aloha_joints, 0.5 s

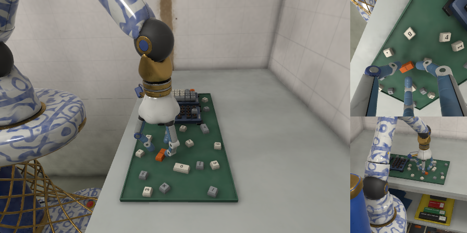R joints 1 33 -16 105 12 43 -32, 500 -108 36, -1 0 -100, 99 14 -1, 36, tips 0 -26 147, 23 14 146, -23 13 146. Torso joints 497. Base. Camera 554 -497 372, -4 84 -54, 100 3 -3
[0.015, 0.581, -0.283, 1.841, 0.214, 0.758, -0.550, 0.26, 0.000, -0.026, 0.147, 0.023, 0.014, 0.146, -0.023, 0.013, 0.146, 0.497, 0.000, 0.000, 0.000]

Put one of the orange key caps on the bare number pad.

[0.023, 0.607, -0.274, 1.846, 0.223, 0.728, -0.557, 0.16, 0.000, -0.017, 0.146, 0.018, 0.010, 0.146, -0.016, 0.009, 0.147, 0.497, 0.000, 0.000, 0.000]
